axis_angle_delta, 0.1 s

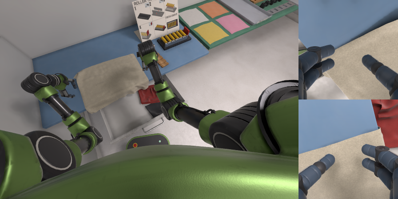R 656 -55 896, 5 2 -100, -100 -6 -5, 40, tips 0 -29 146, 12 28 147, -12 28 147. L 510 434 902, 5 2 -100, 96 -27 4, 40, tips 0 29 146, 12 -28 147, -12 -28 147. Base. Head -9 66. Camera 93 -7 1544, 40 -6 -91, -15 -99 0

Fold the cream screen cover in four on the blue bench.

right position: 2.2 1.5 -0.3; rotation: -0.45 0.82 0.36 2.8; gripper: 3.9; thumb: 0.0 0.0 0.0; index: 0.0 0.0 0.0; middle: 0.0 0.0 0.0
left position: 2.8 1.0 0.0; rotation: -0.15 0.20 0.97 8.8; gripper: 4.0; thumb: 0.0 0.0 0.0; index: 0.0 0.0 0.0; middle: 0.0 0.0 0.0
base: 0.0 0.0 0.0
